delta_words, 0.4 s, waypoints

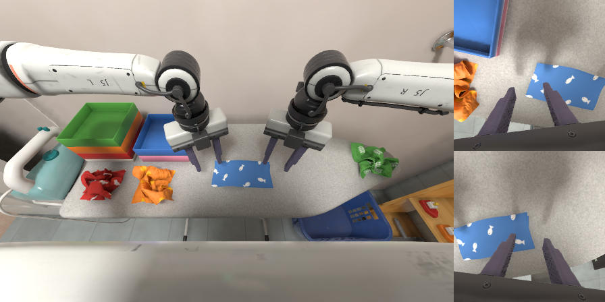R 148 389 230, -4 100 -4, 93 3 -37, 53. L -55 388 230, 7 100 -2, 93 -6 37, 53. Base. Head 0 55. Camera 1345, 0 82 57, 100 0 0

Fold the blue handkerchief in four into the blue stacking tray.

R left 2 down 4 away 4 tipaway 2 ccw 14 open 5 L left 2 down 2 away 3 tipaway 2 cw 14 tipright 1 close 1 B500500500 E500500
